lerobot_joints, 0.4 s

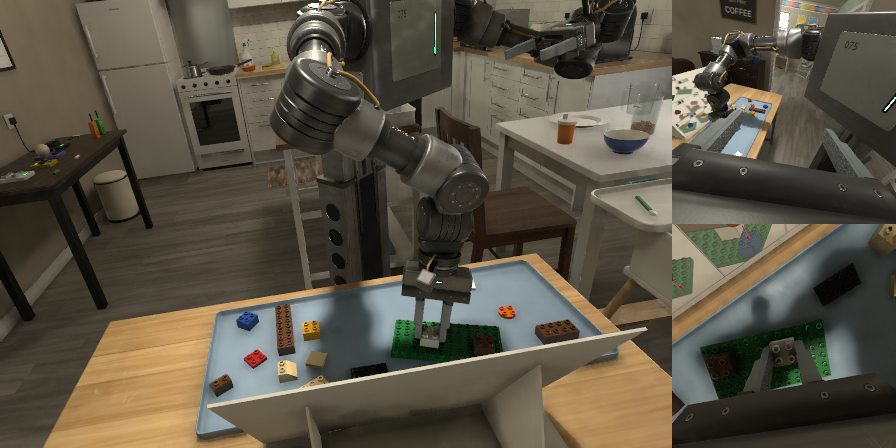R joints 77 51 -114 100 -67 -23 18, 439 -438 46, 2 -22 -98, -86 -50 10, 31. L joints 60 33 -39 115 -67 43 -120, 376 54 438, -51 -83 -22, -84 54 -6, 110. Torso joints 835. Camera 743 -934 568, -64 62 -46, 73 68 -10
{"right_j1.pos": 77.3, "right_j2.pos": 51.4, "right_j3.pos": -113.7, "right_j4.pos": 100.0, "right_j5.pos": -66.9, "right_j6.pos": -22.6, "right_j7.pos": 18.5, "right_grip.pos": 28, "left_j1.pos": 60.2, "left_j2.pos": 33.1, "left_j3.pos": -39.4, "left_j4.pos": 114.8, "left_j5.pos": -66.7, "left_j6.pos": 42.6, "left_j7.pos": -119.6, "left_grip.pos": 100, "t1.pos": 835.0}

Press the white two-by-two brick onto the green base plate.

{"right_j1.pos": 76.4, "right_j2.pos": 50.8, "right_j3.pos": -113.8, "right_j4.pos": 98.9, "right_j5.pos": -66.3, "right_j6.pos": -22.4, "right_j7.pos": 18.0, "right_grip.pos": 20, "left_j1.pos": 60.2, "left_j2.pos": 33.1, "left_j3.pos": -39.4, "left_j4.pos": 114.8, "left_j5.pos": -66.7, "left_j6.pos": 42.6, "left_j7.pos": -119.6, "left_grip.pos": 100, "t1.pos": 834.9}
